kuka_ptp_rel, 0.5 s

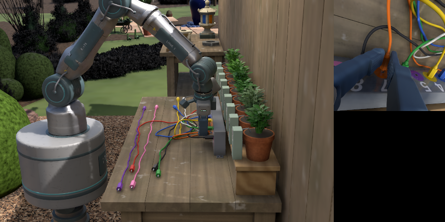R joints 19 32 101 16 51 -26, 560 -125 43, 2 22 -98, 6 97 22, 12. Torso joints 106. Base. Camera 425 -1588 610, 0 95 -31, 100 -1 -3

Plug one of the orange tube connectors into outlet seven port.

PTP_REL {A1 -0.53, A2 2.20, A3 -3.82, A4 -0.36, A5 1.57, A6 1.11}
GRIP(0.0)
SET_base({forward -0.3, left 0.0, turn_left -0.01})
